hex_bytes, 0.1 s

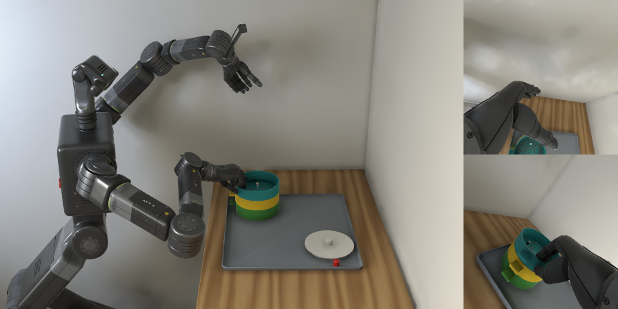R -9 947 1701, 37 91 18, 84 -41 36, 0, tips 15 39 124, 24 53 125, 7 54 125, -10 43 56, -22 42 51. L 55 641 1886, 68 73 -5, 30 -34 -89, 96, tips 15 12 123, 21 -106 124, 4 -106 125, -13 -107 122, -28 -104 102. Base. Camera 1055, -1 43 90, 100 3 0

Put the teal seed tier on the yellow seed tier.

7FC7FB806800800800FFF7F77D38138018158027FF81780C800800800800800800800800800800800800000800800800800800800800800800800800800800800800800800800
